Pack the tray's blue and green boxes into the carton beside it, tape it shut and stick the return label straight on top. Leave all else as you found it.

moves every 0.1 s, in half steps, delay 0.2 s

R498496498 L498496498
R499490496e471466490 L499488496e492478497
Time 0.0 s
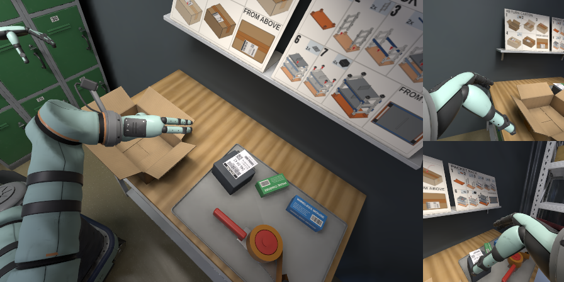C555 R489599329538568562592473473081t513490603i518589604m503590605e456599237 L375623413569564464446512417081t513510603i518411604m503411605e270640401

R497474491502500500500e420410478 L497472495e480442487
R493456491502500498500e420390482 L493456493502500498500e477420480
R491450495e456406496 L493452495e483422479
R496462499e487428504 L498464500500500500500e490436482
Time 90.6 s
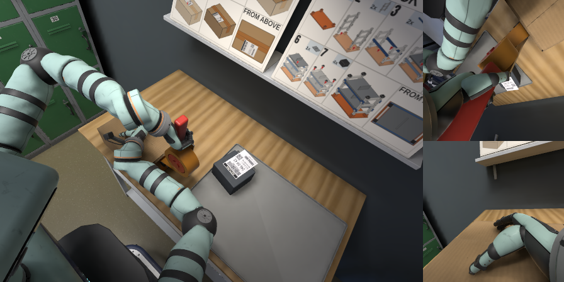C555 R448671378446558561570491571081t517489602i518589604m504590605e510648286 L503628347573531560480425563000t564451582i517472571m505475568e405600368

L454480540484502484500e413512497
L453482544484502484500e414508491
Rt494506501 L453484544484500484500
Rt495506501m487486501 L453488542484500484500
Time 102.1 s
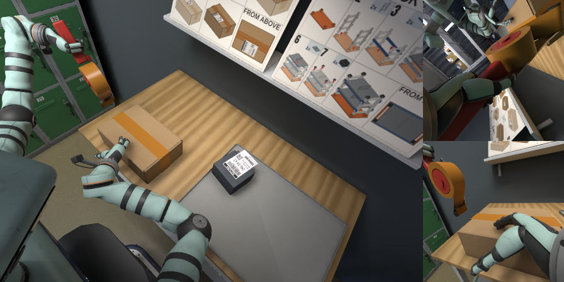C555 R433671355444561557568494573081t513489603i518589604m505590605e508655283 L411619425584513552447511584000t569461584i516473571m505473568e367649360

L487544518473488490500
L487546516473488488500
L493542509478492487500
L498536502484498485500
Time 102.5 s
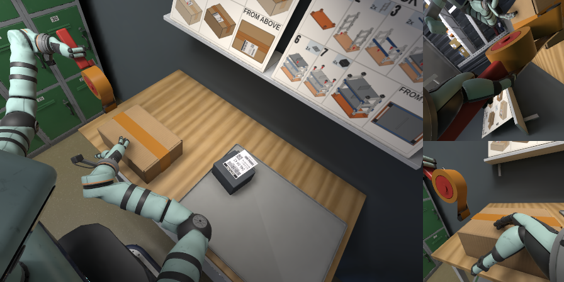C555 R433671355444561557568494573081t513489603i518589604m505590605e508655283 L408629429581517556442530575000t569462584i516473571m505473568e368655358

L500524498487500490500
Rm488472501 L500512498491500493500
hold
L500498498
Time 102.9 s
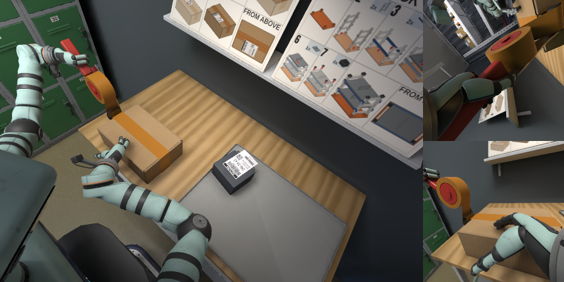C555 R433671355444561557568494573081t513489603i518589604m505590605e508655283 L408636430581516556443542571000t569462584i516473571m505473568e369659356

Rm488472500
hold
hold
L500496498494498499500e508506501
L500498498490496497500
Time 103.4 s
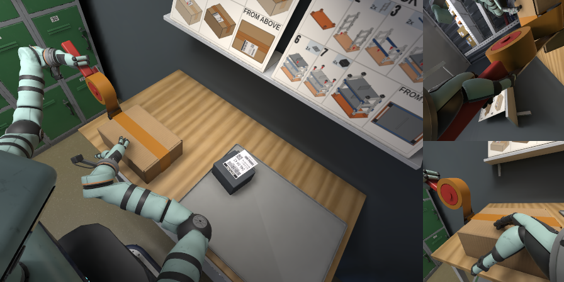C555 R433671355445561557568494573081t513489603i518589604m505590606e508655283 L408637430581515556444543570000t569462584i516473571m505473568e369660356

L503498496487494494500
Rm488473499 L503500496481492491500
L503502496479490491500
L505502497479490491500
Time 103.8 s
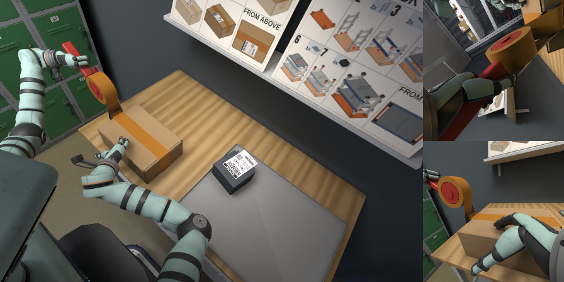C555 R433671355445561557568494573081t513489603i518589604m505589606e508655283 L408638430579518558442551564000t569463585i516473571m505473568e370663354

L505500497483494491500
L505498497487496492500
hold
L503496496
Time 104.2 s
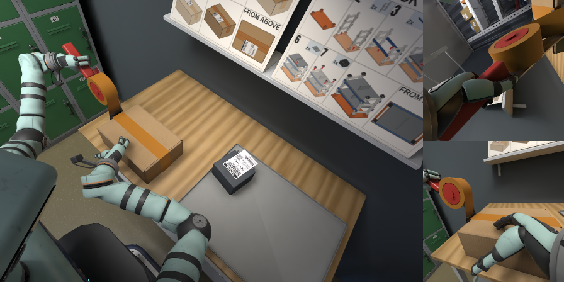C555 R433671355445561557568494573081t513489603i518589604m505589605e508655283 L408639430577521560441558556000t569467586i516473571m505472568e370666352

L503496496493498495500
hold
L503496496
L503502496
Rm488474499 L503510496491496493500
L500514498
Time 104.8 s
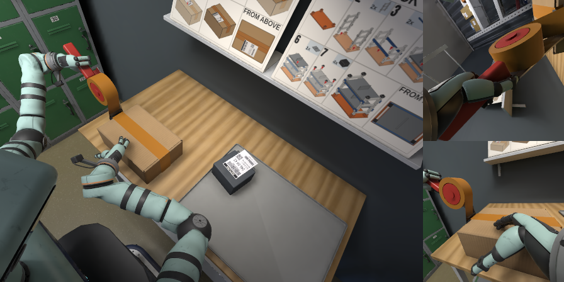C555 R433671355445561557568494573081t513489603i518589604m505589605e508655283 L408639430577521560441558556000t569467586i516473571m505472568e370667352

L500518498491498493500
L502520498491498493500
L502520498491496493500
L500520498491496493500
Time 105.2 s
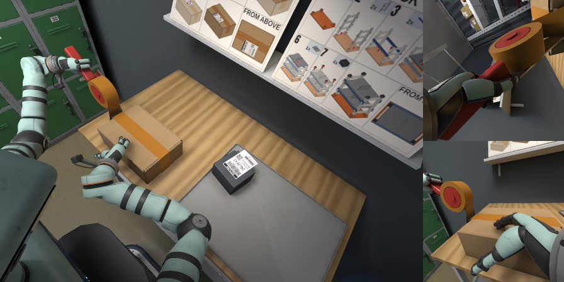C555 R433671355445561557568494573081t513489603i518589604m505590605e508655283 L408643430577522560441559555000t569467586i516473571m505472569e371668351

Rm488474500 L500520498
L502516498491496493500
L502512498
L502506498
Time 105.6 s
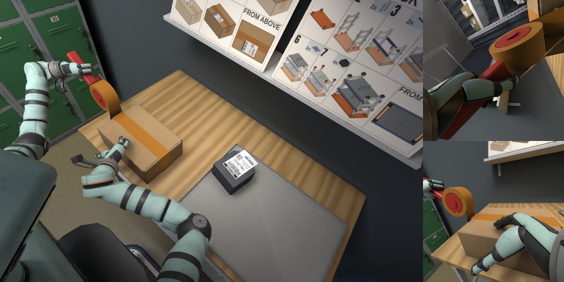C555 R433671355445561557568494573081t513489603i518589604m505590605e508655283 L408648430577522560441560554000t569467586i516473571m505472569e371669350

L503500496493498493500
hold
hold
L507492495495498495500
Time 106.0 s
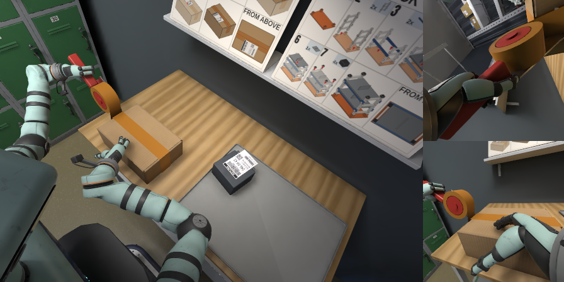C555 R433671355445561557568494573081t513489603i518589604m505590605e508655283 L408650430577522560441561554000t569467586i516473572m505472569e371670350

L511488492498498500500
Rm488474501 L516480484503498505500
L524474477509500509500
L530466474514502514500
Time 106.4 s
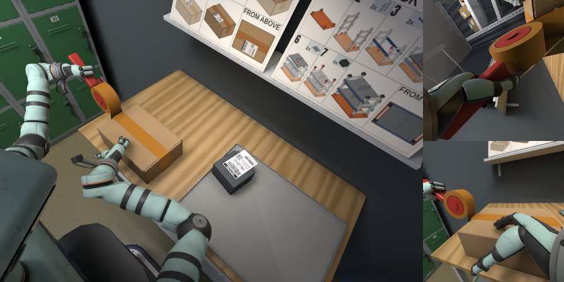C555 R433671355445561557568494573081t513489603i518589604m505589605e508655283 L409649429577522560440557555000t569467586i516473572m505472569e371670350

L530462472518502517500
L521466481520506515500
L507468491519510511500
L498458500517510511500
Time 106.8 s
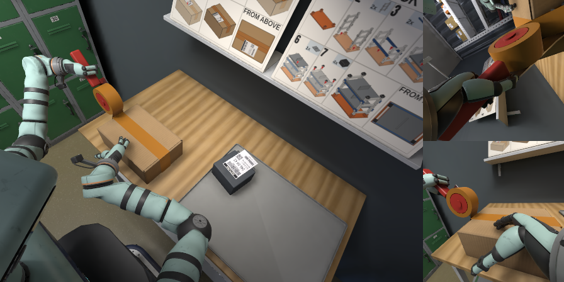C555 R433671355444561557568494573081t513489603i518589604m505590605e508655283 L415642424575523562434536566000t569464585i516473571m505472568e370669350

L491444505513506508500
L491424505505504505500
L493410503500502502500
L496414499
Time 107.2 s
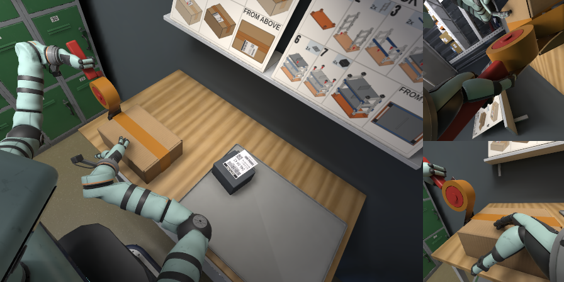C555 R433671355444561557568494573081t513489603i518589604m505590605e508655283 L414632425577522561436524573000t569462585i516473571m505473568e368663354

L498426498
L498444498
L500464498
Rm488474500 L500482498
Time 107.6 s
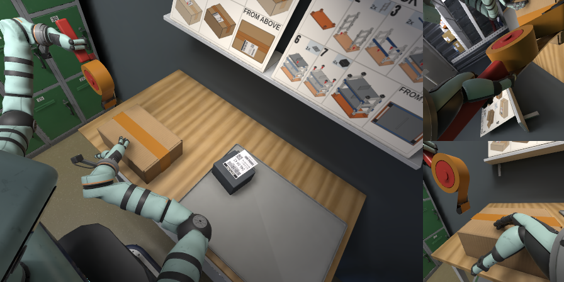C555 R433671355444561557568494573081t513489603i518589604m505590605e508655283 L413615425577522560436524573000t569462585i516473571m505473568e366650360

L500494498500500500500
hold
hold
R497508495t500502501i500493502m491484501 L507492493500500502500
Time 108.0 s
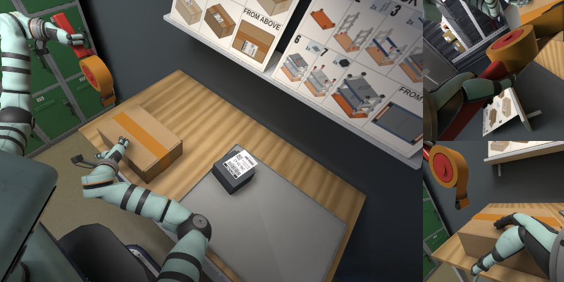C555 R433671355444561557568494573081t513489603i518589604m505590605e508655283 L414613425577522560436523573000t569462585i516473571m505473568e366649360

R501494492t500508501i500487501m496488500e497516491 L516486484501500504500
R512468486t500512501i500485501m498487500e502522486 L533478468505498507500
R528444478493502505500t500512501i500489500m500488500e512508490 L549468453508498511500
R553436471495504503500i500489500m502490500e534494489 L562460438512500514500
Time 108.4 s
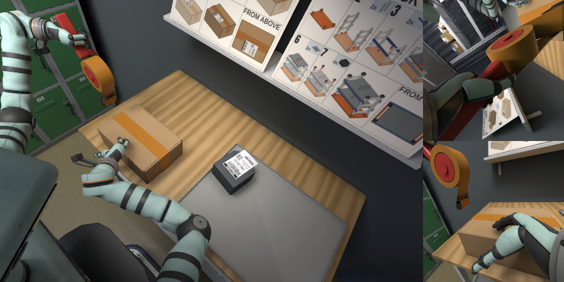C555 R433669354443562555568497574076t513493604i517580606m502583606e508657283 L416612424576523561435520573000t569462585i516473571m505473568e366649360

R577446469496506501500t500506499i500488500m501488500e553492482 L571458432514500516500
R594466469496508499500t500503498i500489500m500488500e565498469 L575458432515500518500
R601480471496508497500t500507499i500495500m500488500e569500460 L577458433513500518500e520474517
R603486471496508497500t500510500i500495500m500495500e560514448 L577462433510498518500
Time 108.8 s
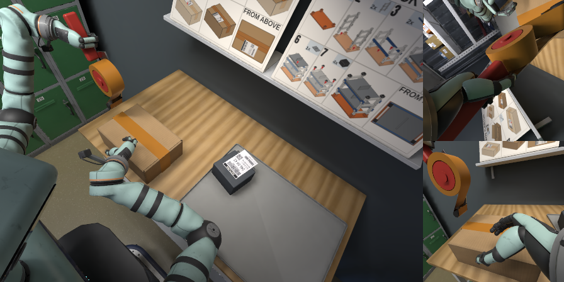C555 R449657348445563555571500571047t513505605i517564605m503567606e518657278 L432603410571525565432502573000t568462585i516473571m505473568e368648361

R604488469498508498500t500511500m500495500e551524443 L579468433508496515500
R602488469498510498500t499500500i500498500m500499500 L581476431502494512500
R604488469497510495500t500508499i500492499m500494499 L583486431494492511500
R604488469497508495500t500502500i500499500m500499500 L584498436486486510500
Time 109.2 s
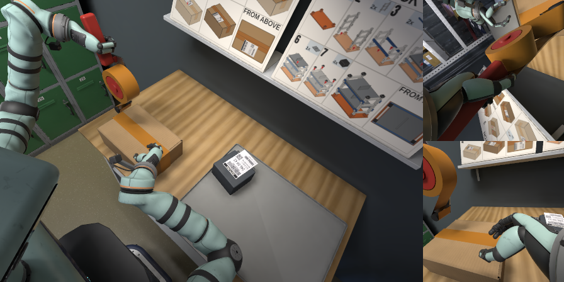C555 R471655342449565557575500566032t513515605i517559605m503560606e531661266 L450597396565529570430489570000t568461584i516473571m505473568e372640365

R604488469496508497500t500505500e562482434 L586506438479484507500e544466519
R602486469496510497500t500507499i500498499m500499499e557478432 L588512440475482504500e556472518
R602486469498510498500t500503500i500502500m500501500e549478428 L587518442473480504500e562470515
R600488464498510498500t500501500 L584522440471478502500e565472514
